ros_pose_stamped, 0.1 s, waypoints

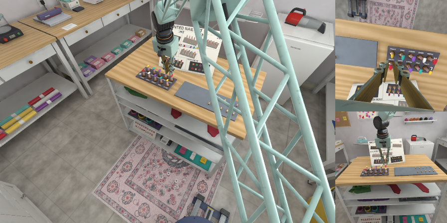R 751 663 125, 18 0 -98, 0 100 0, 19. Camera 43 247 778, 52 31 -80, 51 -86 0
pose: {position: {x: 0.7510, y: 0.6628, z: 0.1251}, orientation: {x: 0.002, y: 0.996, z: 0.002, w: 0.089}}
gripper: {position: 0.0194}

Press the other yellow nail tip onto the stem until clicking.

pose: {position: {x: 0.7658, y: 0.6635, z: 0.1631}, orientation: {x: -0.004, y: 0.996, z: -0.001, w: 0.089}}
gripper: {position: 0.0593}
